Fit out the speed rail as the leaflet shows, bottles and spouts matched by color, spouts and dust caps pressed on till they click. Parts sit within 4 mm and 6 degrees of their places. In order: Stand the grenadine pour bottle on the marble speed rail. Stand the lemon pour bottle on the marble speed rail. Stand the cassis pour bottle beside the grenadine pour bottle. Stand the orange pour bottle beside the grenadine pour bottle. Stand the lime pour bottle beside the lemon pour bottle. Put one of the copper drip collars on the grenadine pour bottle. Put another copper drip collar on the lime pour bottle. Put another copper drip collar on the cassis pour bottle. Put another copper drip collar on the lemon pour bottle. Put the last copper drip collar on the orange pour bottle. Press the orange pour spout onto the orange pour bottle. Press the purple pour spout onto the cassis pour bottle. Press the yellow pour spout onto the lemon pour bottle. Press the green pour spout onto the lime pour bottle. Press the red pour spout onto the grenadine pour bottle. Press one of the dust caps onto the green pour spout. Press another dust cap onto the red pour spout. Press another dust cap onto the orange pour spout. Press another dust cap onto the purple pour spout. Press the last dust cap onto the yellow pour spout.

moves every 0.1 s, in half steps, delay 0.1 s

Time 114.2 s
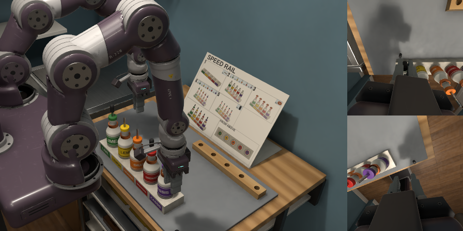C535 R502699441502600502542501409032e484574432 L472699540500600501543501410014e437585520

R512592462499516502500e550586486 L511454398497520501500e501456439
R507588475499512502500 L511454398498522499500e493460436
R504576484 L511456398498524499500
R500556494 L509460403497524501500
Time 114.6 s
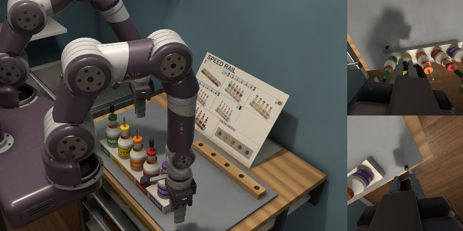C535 R505719433500600500529500404032e496591430 L475689518501600501529501404014e436575505

R497534497501502498500 L509462416497522501500
R496516499 L507472439498518499500
L501484462498512499500
L500492483
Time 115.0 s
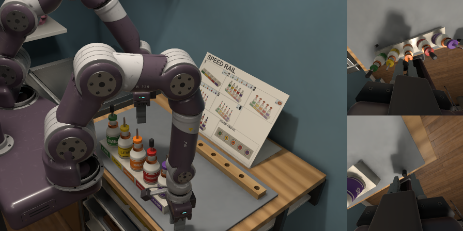C535 R505728432500600500528500404032e500600430 L477682500500600501513501401014e433570495

hold
R499498502 L498498499
hold
hold
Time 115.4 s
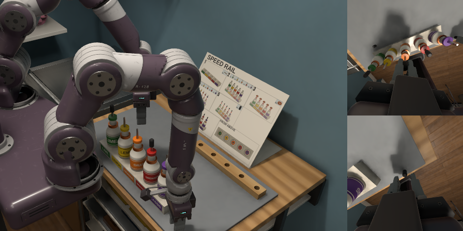C535 R505728432500600500528500404032e500600430 L477681498500600500511500401014e433570494

hold
R496498501 L496498501
hold
R497498503 L496500501
L496500501
